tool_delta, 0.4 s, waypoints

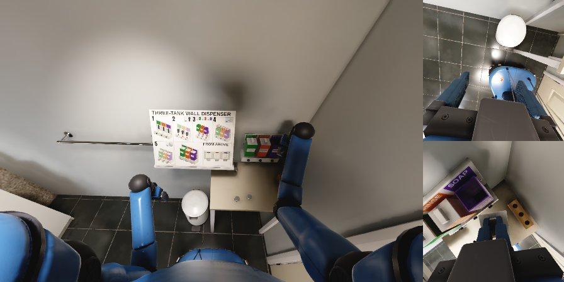R 402 606 489, 13 94 32, 88 4 -48, 13. L -289 759 282, 1 99 10, 100 0 -3, 94. Base. Camera 926, 0 74 68, 100 0 0

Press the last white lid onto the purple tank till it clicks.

R545478496508497468487
